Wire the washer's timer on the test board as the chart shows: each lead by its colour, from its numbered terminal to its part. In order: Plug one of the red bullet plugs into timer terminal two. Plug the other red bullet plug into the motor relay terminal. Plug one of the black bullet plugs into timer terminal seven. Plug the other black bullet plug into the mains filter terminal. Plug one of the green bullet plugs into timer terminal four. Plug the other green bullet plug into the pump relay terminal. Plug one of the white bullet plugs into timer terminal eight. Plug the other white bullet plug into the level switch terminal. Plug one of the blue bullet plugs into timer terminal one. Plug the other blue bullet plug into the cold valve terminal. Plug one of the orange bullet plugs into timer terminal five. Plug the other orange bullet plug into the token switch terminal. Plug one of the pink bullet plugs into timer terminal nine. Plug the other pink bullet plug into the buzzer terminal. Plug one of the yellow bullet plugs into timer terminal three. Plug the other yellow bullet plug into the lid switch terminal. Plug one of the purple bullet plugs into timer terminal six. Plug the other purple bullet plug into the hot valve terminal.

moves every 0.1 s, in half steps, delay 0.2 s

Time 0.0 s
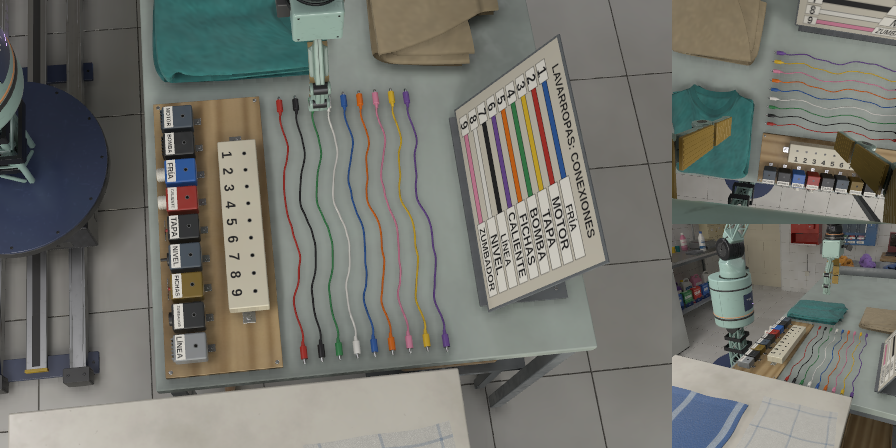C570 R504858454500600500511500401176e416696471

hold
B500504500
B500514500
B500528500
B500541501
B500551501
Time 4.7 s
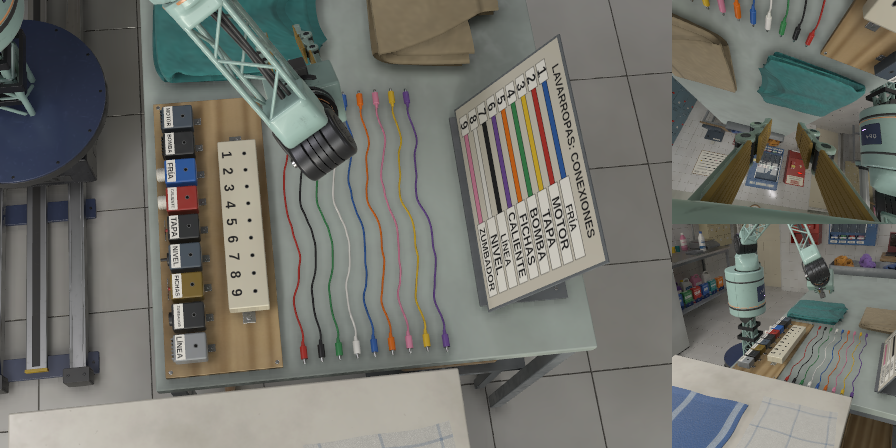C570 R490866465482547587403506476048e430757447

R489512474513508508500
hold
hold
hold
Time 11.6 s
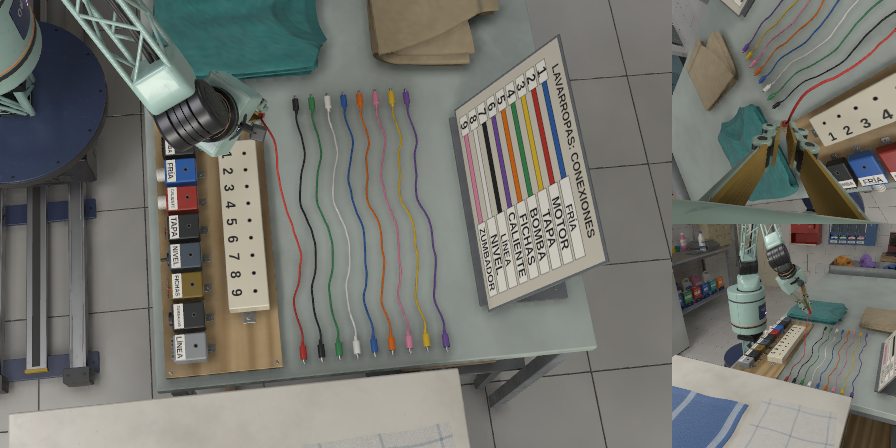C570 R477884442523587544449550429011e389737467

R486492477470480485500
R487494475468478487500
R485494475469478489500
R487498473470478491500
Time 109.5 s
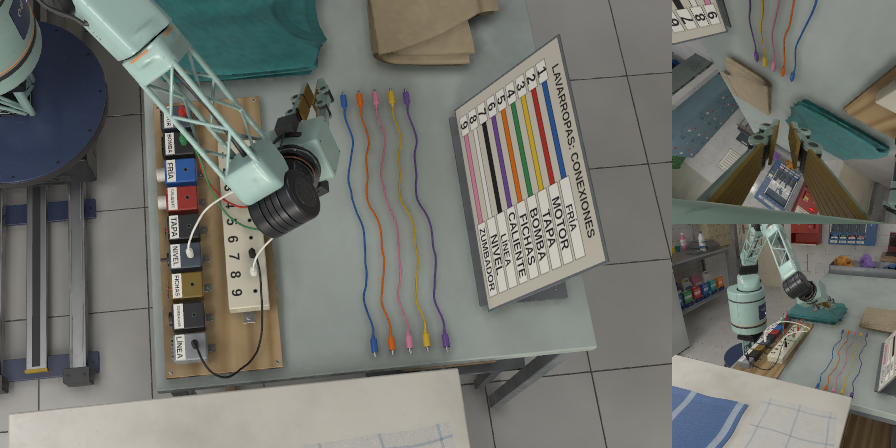C570 R508879450511549586407537491020e422784445

R536576532518500534528
R534584531518500534500
R530582528514500529500
R525574523511500520500
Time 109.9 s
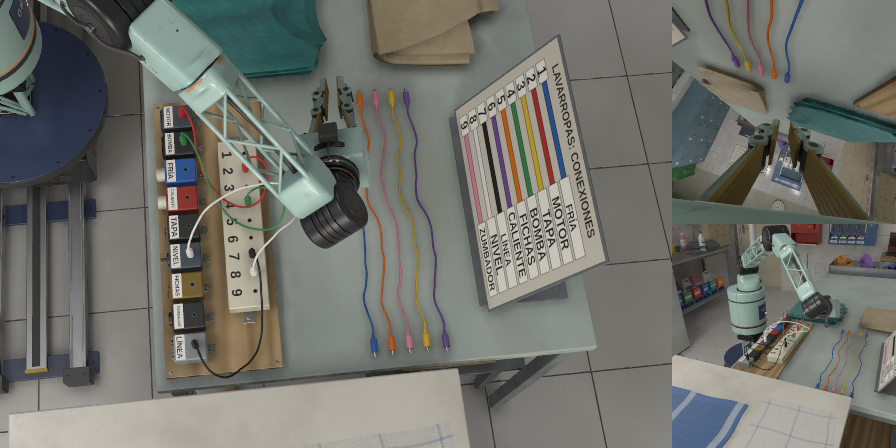C570 R516893457498540592401512492020e435809444

R516548518505500509500
hold
R503504501502502499500
hold
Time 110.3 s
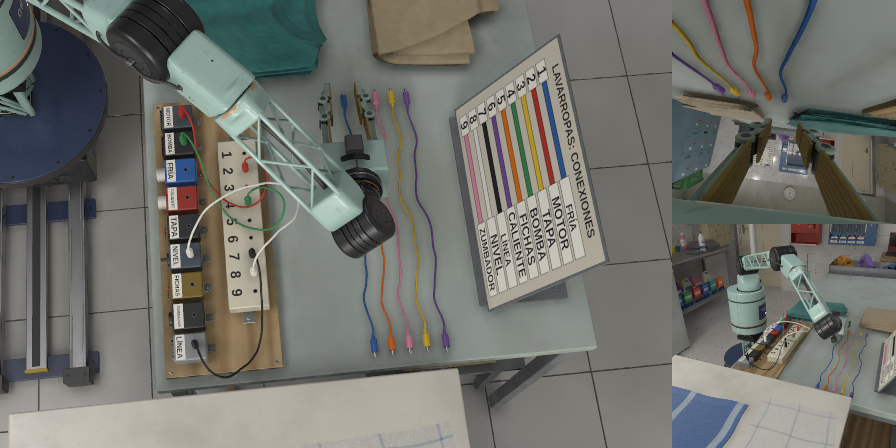C570 R520906462492534594400499491048e441825445

hold
R503518501497500499472
R507538502497498499500
R507546502
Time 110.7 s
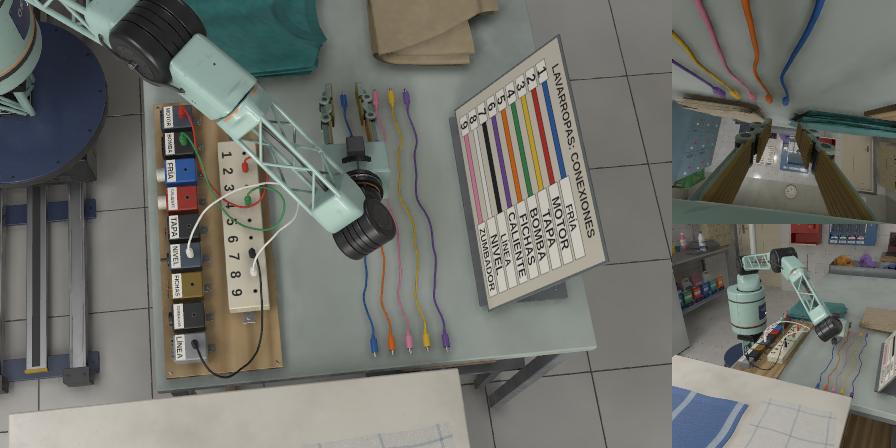C570 R520906462492534594400500492048e441826445

R504538501
R500528500
R500524500500500500500
R500514500
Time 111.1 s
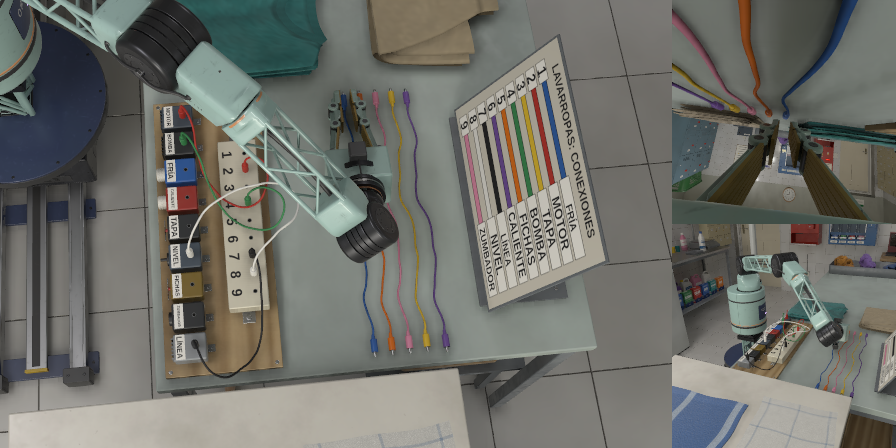C570 R522914462491534594400500491020e443833444

R500508500
hold
R500502500500500500481
hold
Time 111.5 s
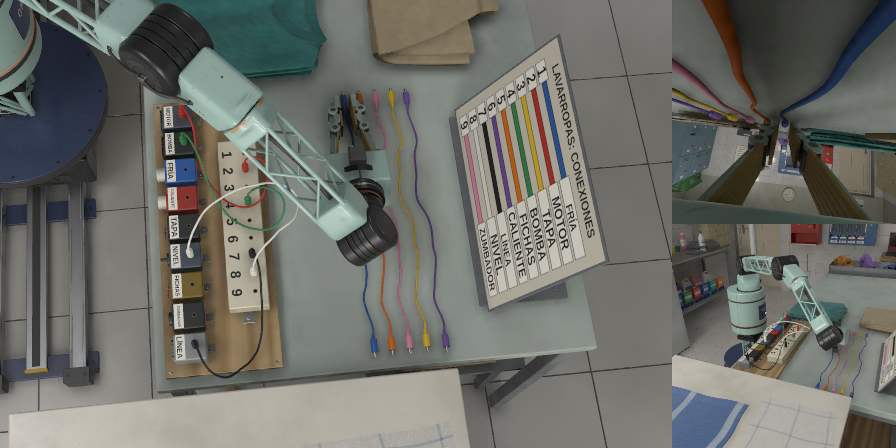C570 R521917462491534594400500490020e443835444

hold
hold
hold
hold
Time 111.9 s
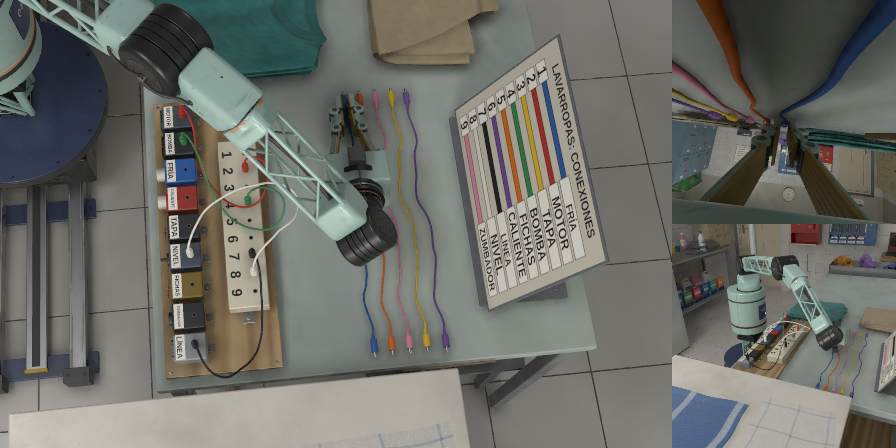C570 R521917462491534594400500491012e443835444

R500496500
R495470497496502495500
R489440493492502488500
R479428488485504480500
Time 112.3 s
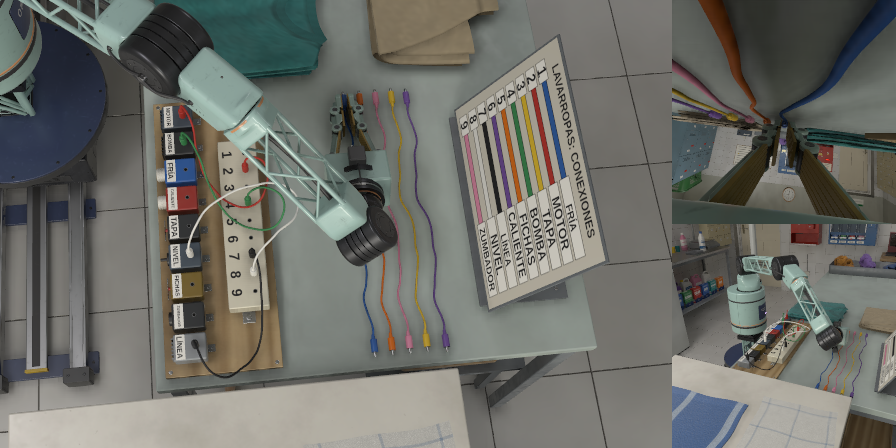C570 R521915462492534594400501491011e443832444

R473434484479502475500
R469440483476500472500
R470446485472498472500
R470450485470494472500
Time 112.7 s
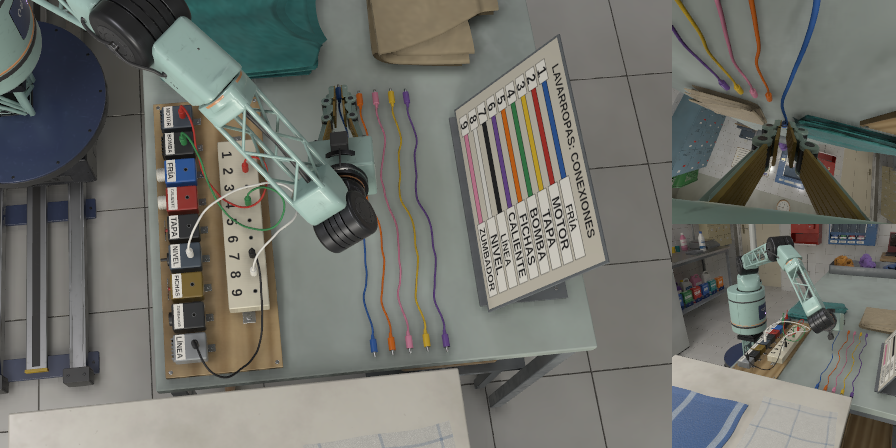C570 R517903459500543590401515493011e437812445

R470456485470492472500
R470460485470490474500
R470464485471490476500
R470468485471490476500
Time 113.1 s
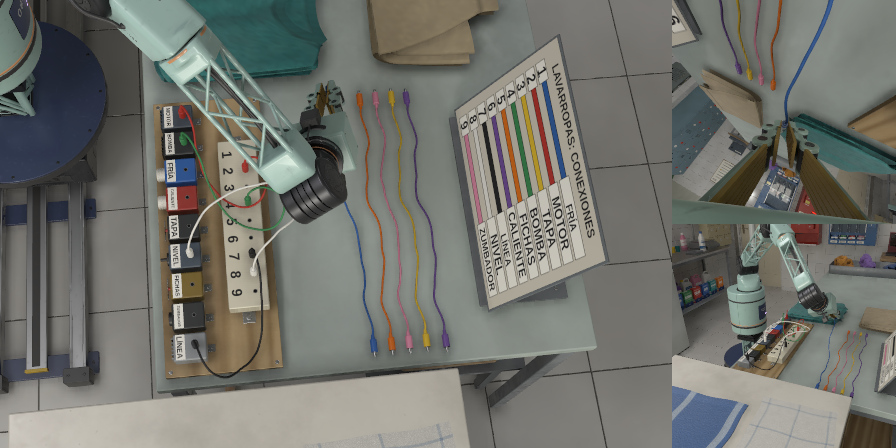C570 R510892456510560579408536484011e423779451

R470472485471488476500
R470474487469486477500
R470476487470484479500
R470478487468484481500
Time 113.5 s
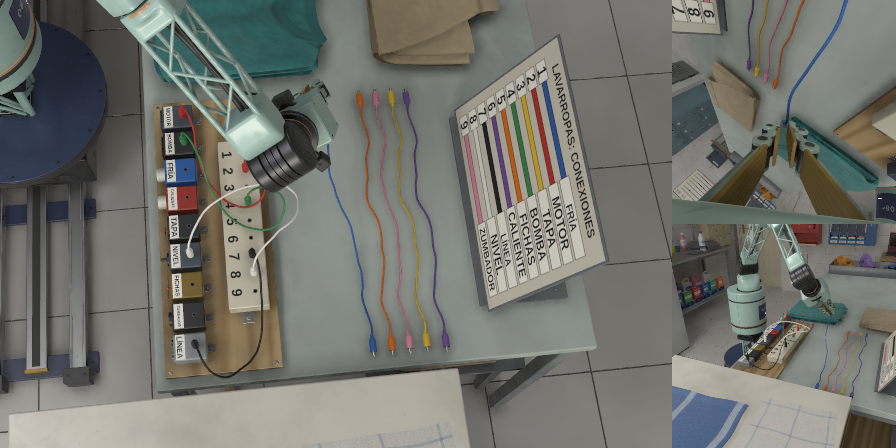C570 R503886453517572567418548469011e412761458

R470482485468484481500
R470482487468482481500
R470484487471482482500
R470486487470480485500
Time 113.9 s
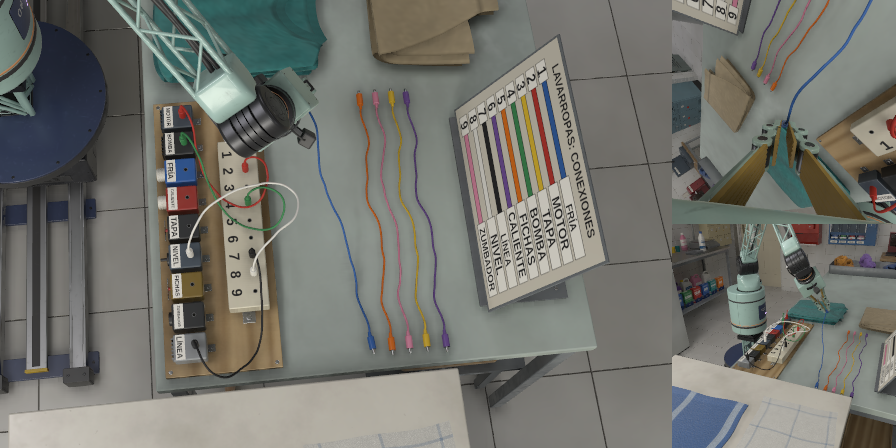C570 R497883450522582553430551450011e402746467

R470488485470480485500
R470488485470480485500
R467490484470478487500
R467490484469478489500
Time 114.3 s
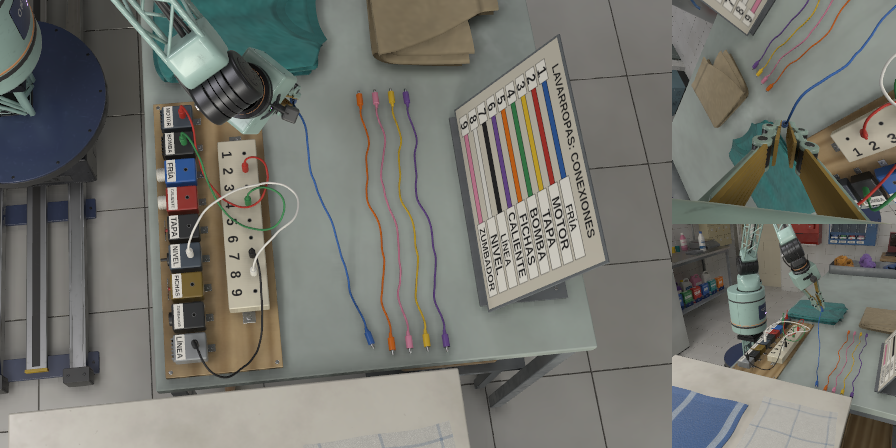C570 R491880448526588540443547433011e396738472

R468490485469478489500
R467492484469478489500
R465492482470476491500
R464494480470476493500
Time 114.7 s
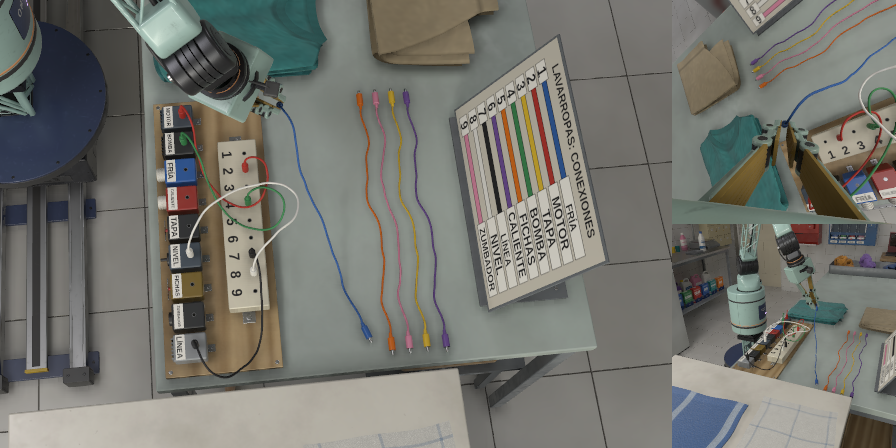C570 R484878444530592523462534414011e385728482

R462494481468476494500
R461496477469476496500
R458496474469478496500
R455500473472480499500
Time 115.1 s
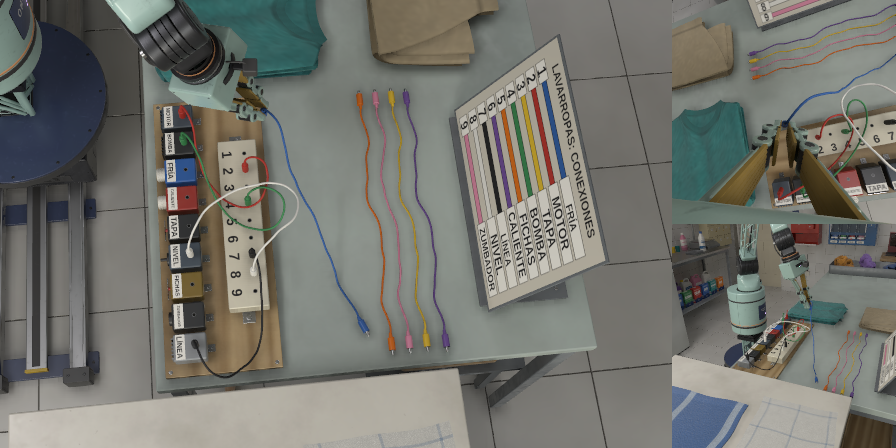C570 R476877440533594509480516403011e377721488

R454502471478484499500
R467504477485490501500
hold
R497500499
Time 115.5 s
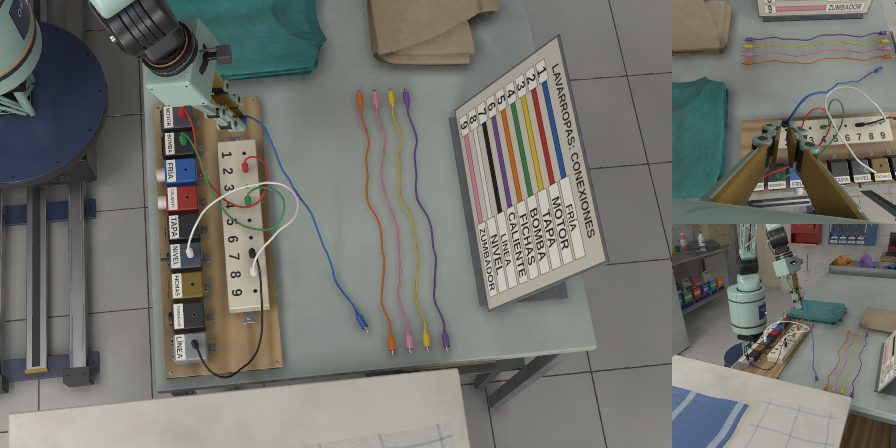C570 R468877434535594499492501400011e372718491

hold
hold
hold
R502522499
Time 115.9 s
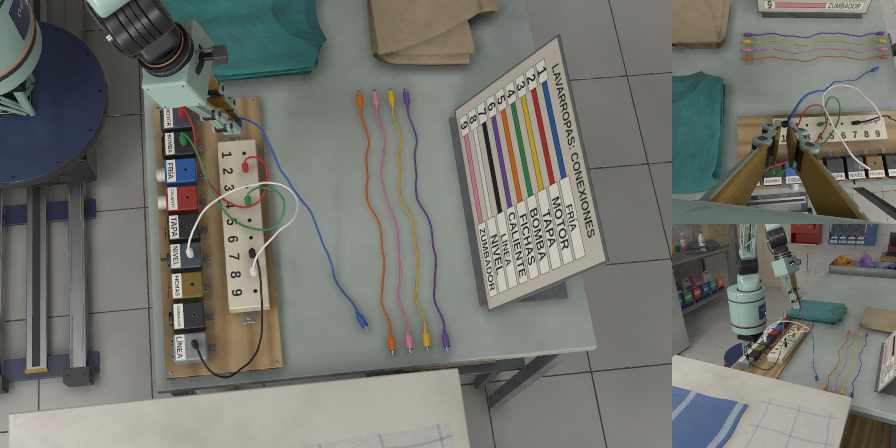C570 R467877434534594497493500400011e371718491

R502544499
R504556499
R502552499
R502552499
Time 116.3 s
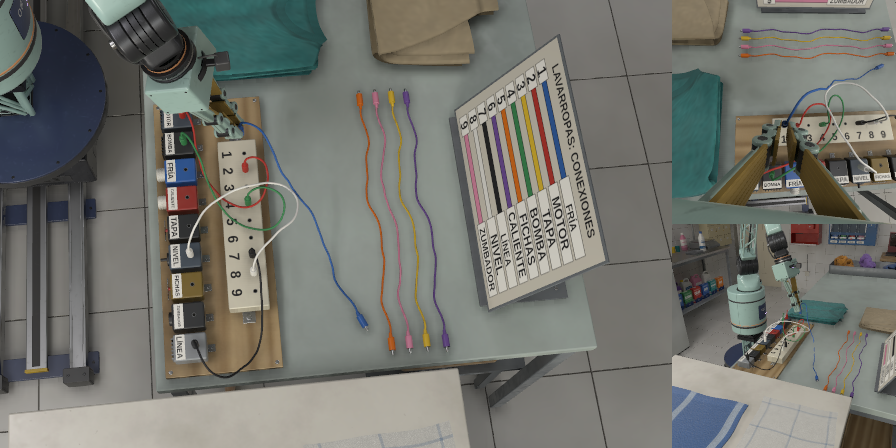C570 R467883434534594498493500400011e373719489

R502552499
R500546500
R500538500
R500532500
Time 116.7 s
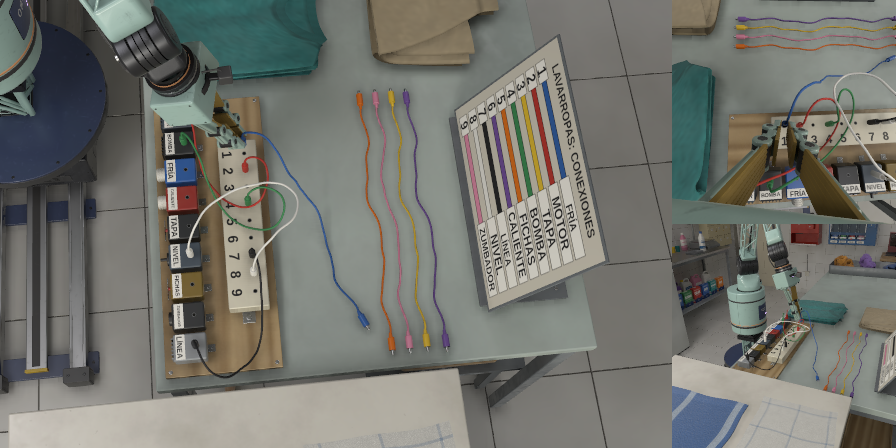C570 R468895433534594497493500400011e380725483

R500524500
R500518500
R500516500
R500518500
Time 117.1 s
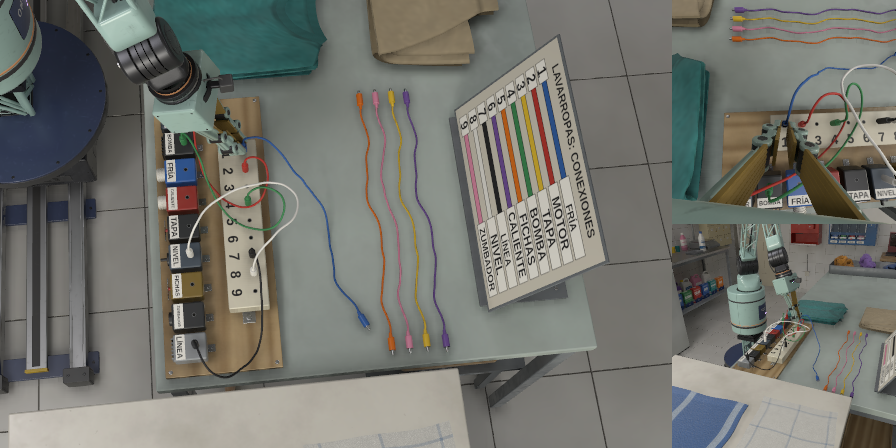C570 R467901433534594497493500400011e383727481

R500518500
R500522500
R500524500
hold
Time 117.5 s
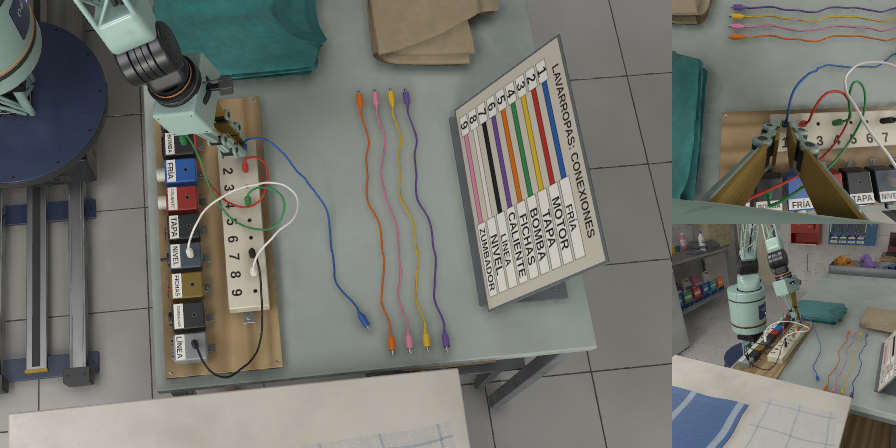C570 R467903433535594497493500400011e384728480

hold
R501508502
R501502502
hold
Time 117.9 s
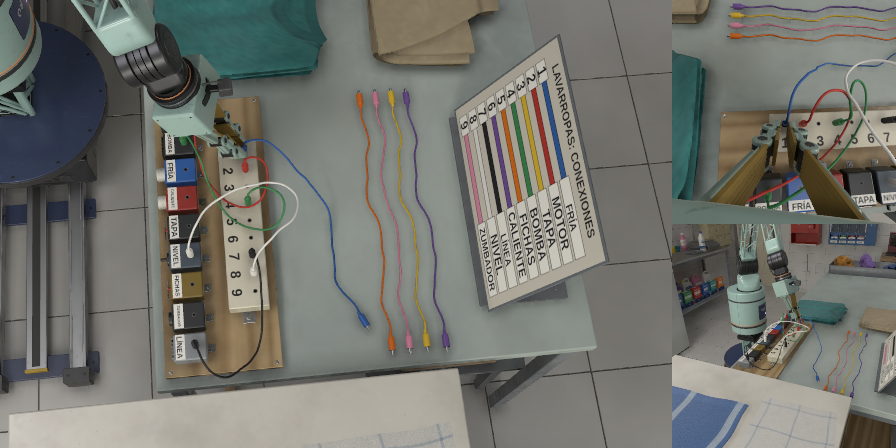C570 R467903433535594497493500400011e385728479

hold
R500500500500500500500
hold
hold
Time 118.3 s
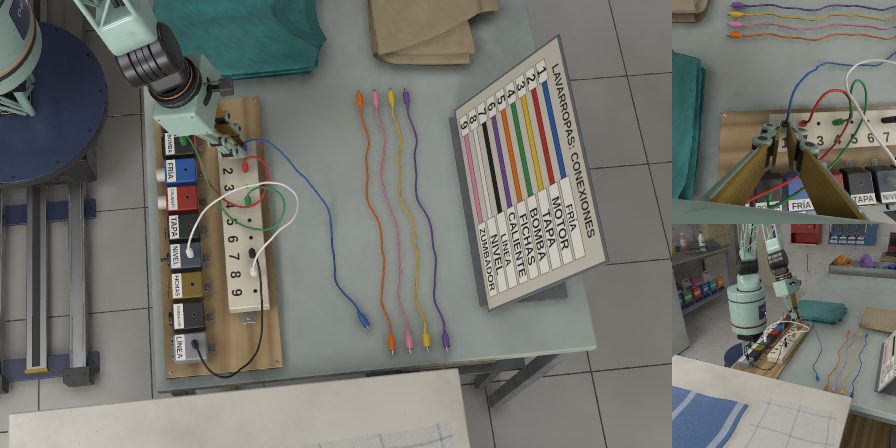C570 R467903433534594497492500400011e385728480

hold
R500500500500500500510
R500500500500500500509
R500500500500500500500
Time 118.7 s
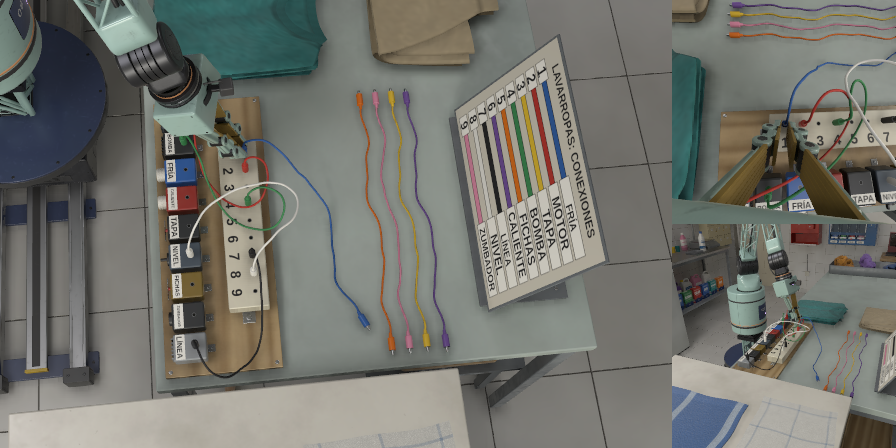C570 R468903433534594497493499400011e385728480

hold
R500498500
R504474501
R511442501
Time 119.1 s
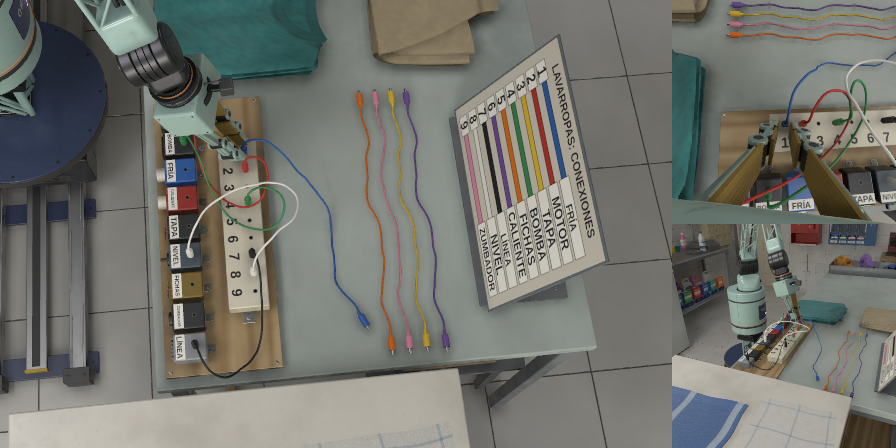C570 R467903433534594497493499400021e385728480

R511418501496494501500
R508412497488484502500
R512424485482476504500
R520440470479472507500
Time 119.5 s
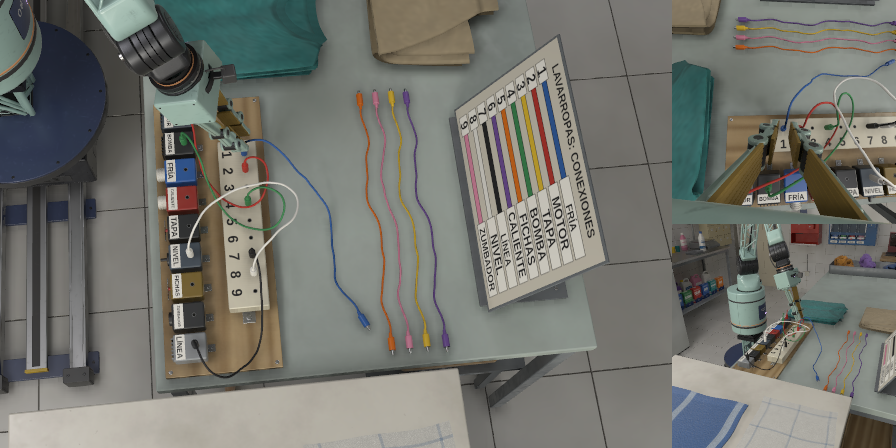C570 R469889433534594495498496400021e378722487

R532470456476472510500
R537484447474472511500
R542494444474472511500
R540498444475472513500
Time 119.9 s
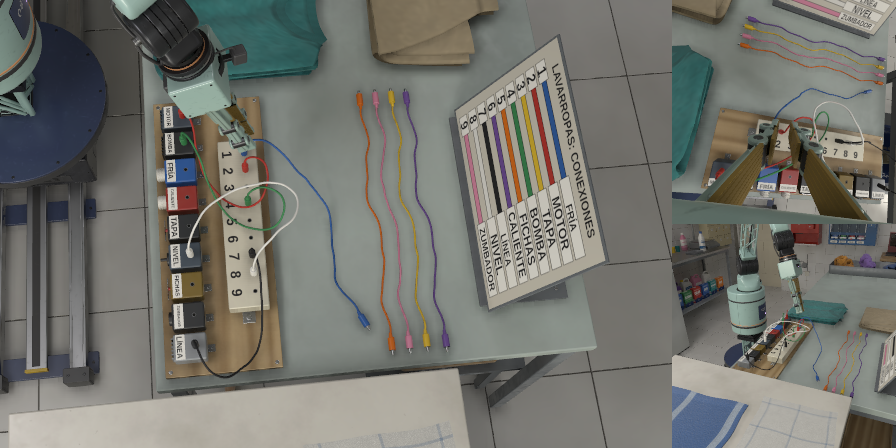C570 R475879425530594486519480404021e379721489

R537498447473474513500
R536498450471474514500
R535500454471474514500
R535498454471474514500
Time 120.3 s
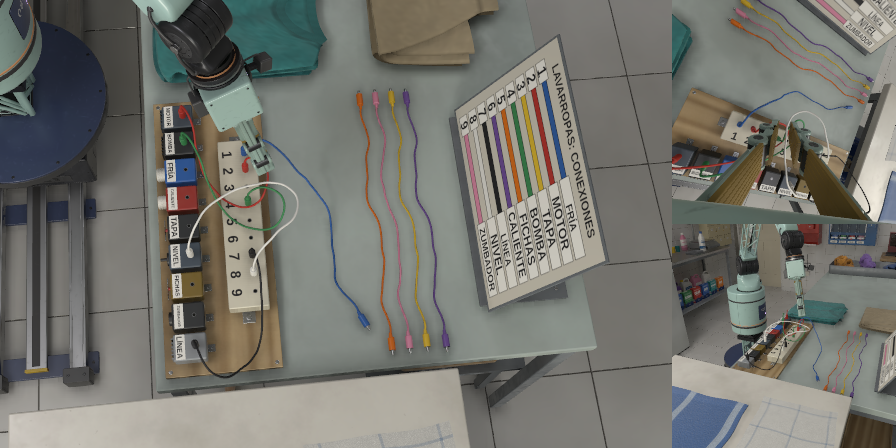C570 R483879414524594476540468414021e386726487

R535500454471476514500
R536500456471476514500
R535498459471476514500
R533500460472476516500
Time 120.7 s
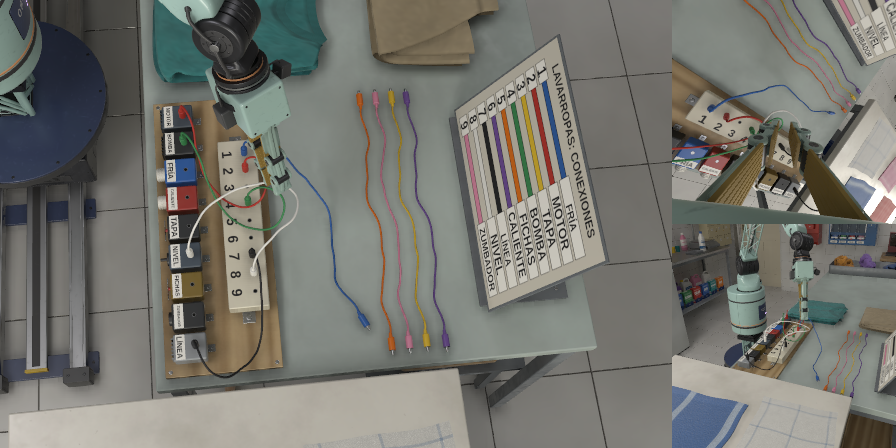C570 R490878405519591463559459431021e394731487

R533500460471476514500
R535500459469474515500
R535500459469476515500
R535500461469476515500
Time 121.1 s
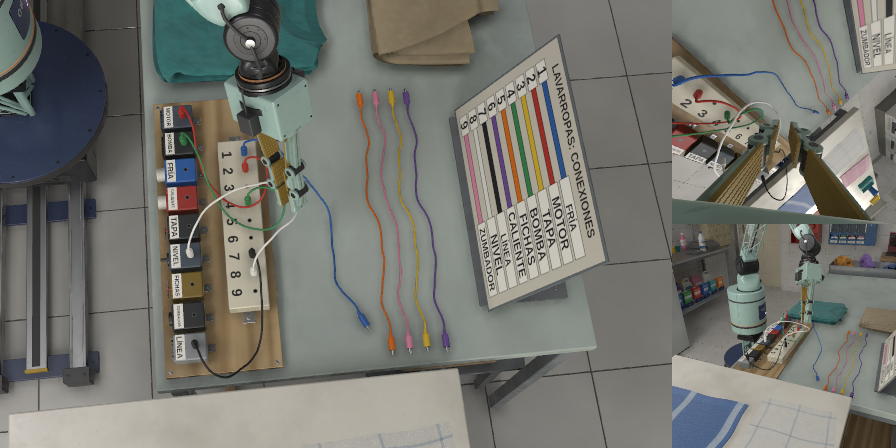C570 R497878396517584449575456451021e401735487

R534502461471476514500
R533500460471476514500
R533500460469476515500
R535504459469476515500
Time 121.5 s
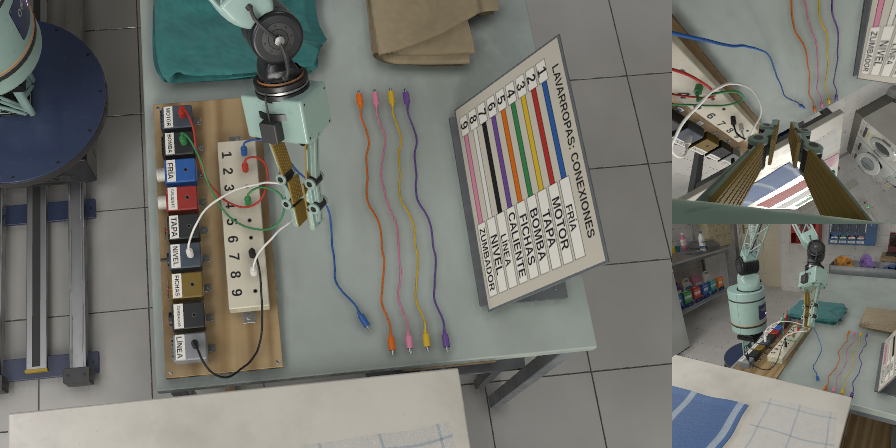C570 R504877387518575437587458474021e407740486

R535506459471474514500
R534510457472474516500
R535518454471474514500
R536524456471474514500
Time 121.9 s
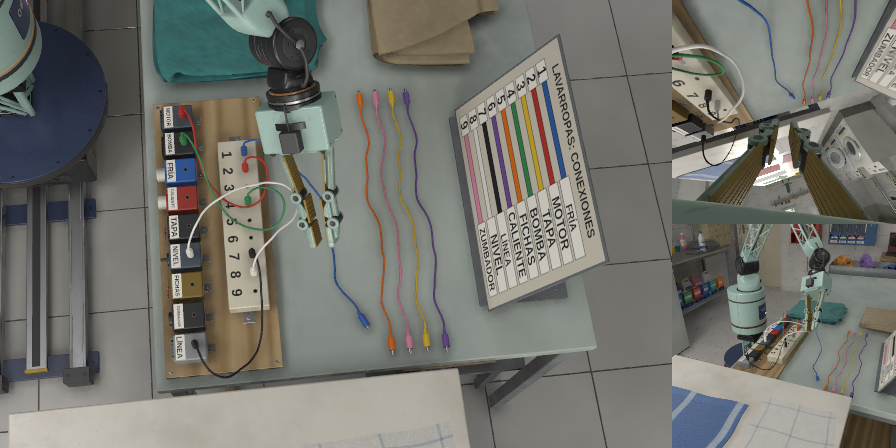C570 R511878378522564427594466498021e414747483

R536532456473474513500
R534538457473472515500
R532550456473470515500
R530560458475470515528
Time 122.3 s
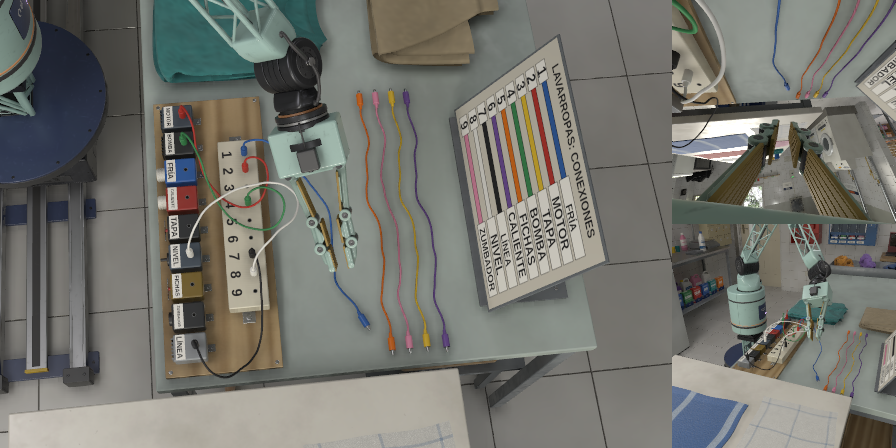C570 R518883369529553421595478521021e420756478

R530572463477470514500
R526580464480470515500
R521578468485474511500
R516566473492482507500
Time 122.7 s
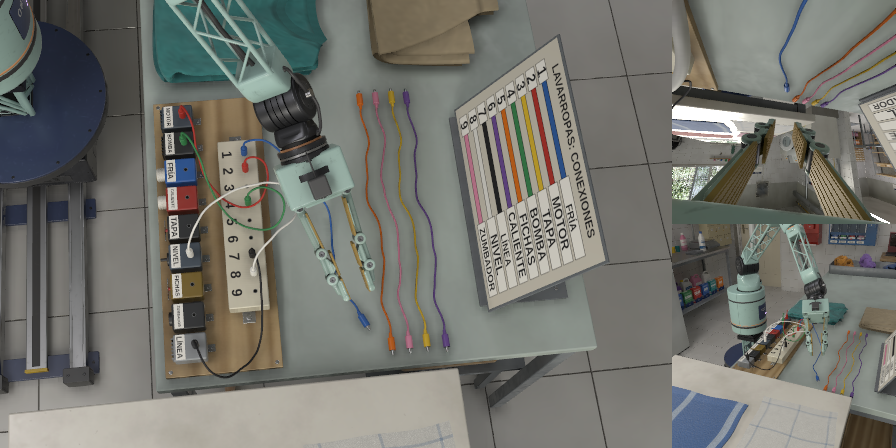C570 R525896361540545420591495542049e426768468

R509542484494490502500
hold
R498506501500498500500
hold
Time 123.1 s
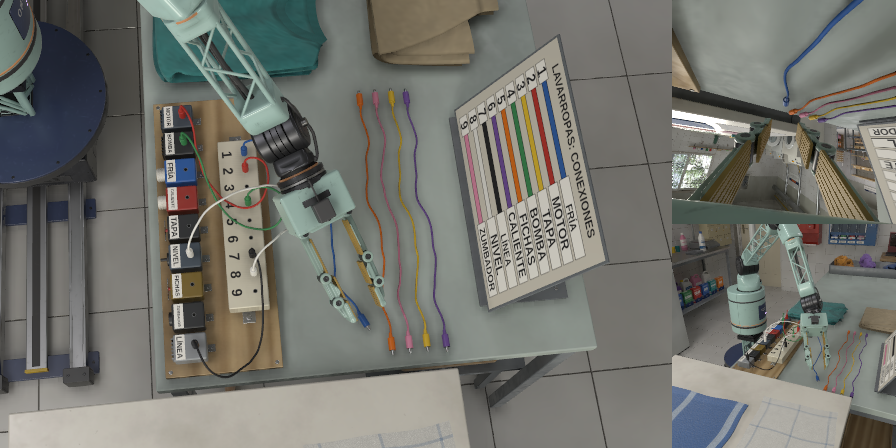C570 R527906357545542421587500549049e429776463

hold
R497520497502498499472
R498538494
R498546494500498500500
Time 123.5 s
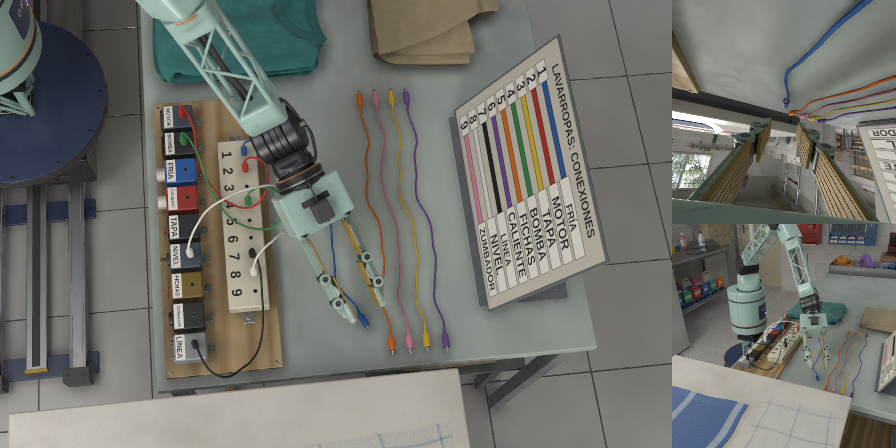C570 R527906357545542422587500550049e429776463

R500538500
R498530501
R500524500
R500514500
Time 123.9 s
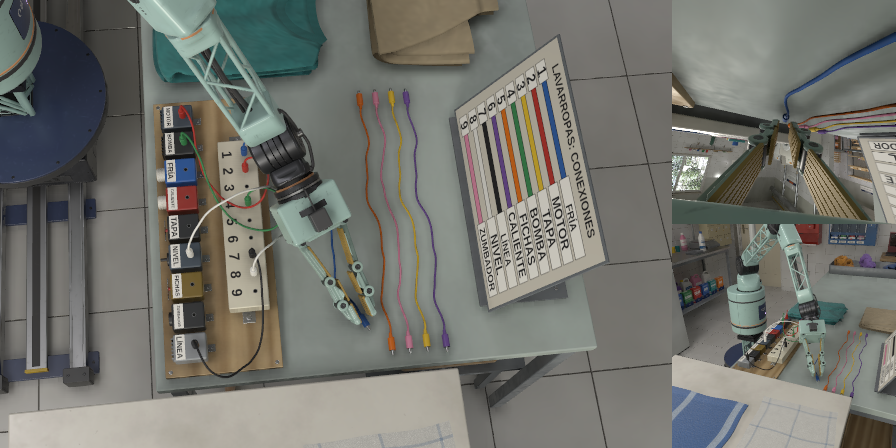C570 R527915356546543422586500551021e431782460

R500508500
hold
R500504500500500500480
hold
hold
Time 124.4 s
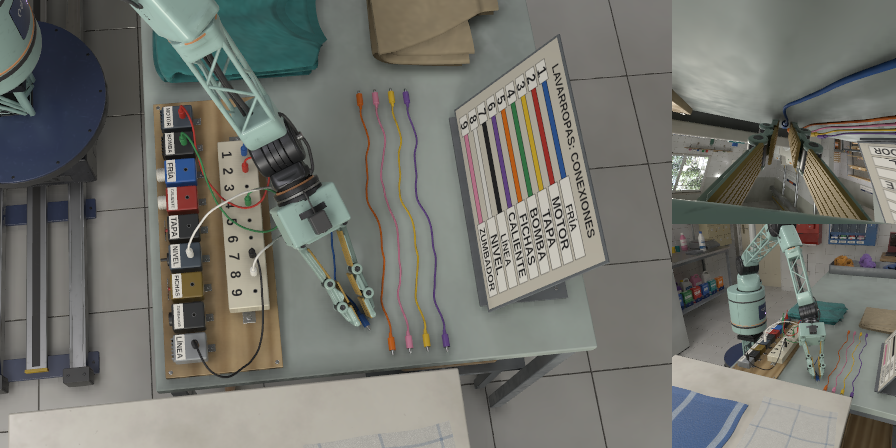C570 R527917356546542422586500551021e432784459

hold
hold
hold
R499498503
